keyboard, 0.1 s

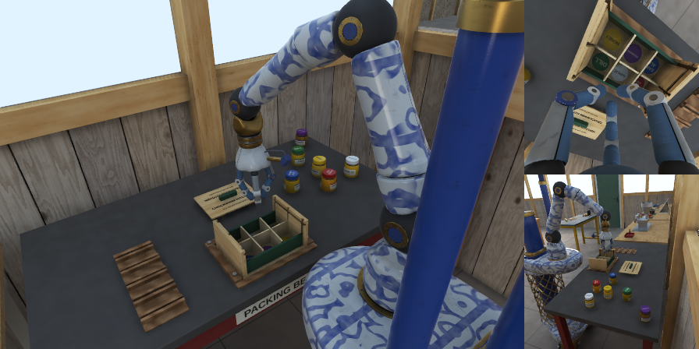R -36 524 758, 6 100 -5, -82 2 -57, 20, tips 0 -18 147, 15 9 146, -16 9 146. Base. Camera 660, -2 52 86, 100 5 0

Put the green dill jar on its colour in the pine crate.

B 5 -23 0.0
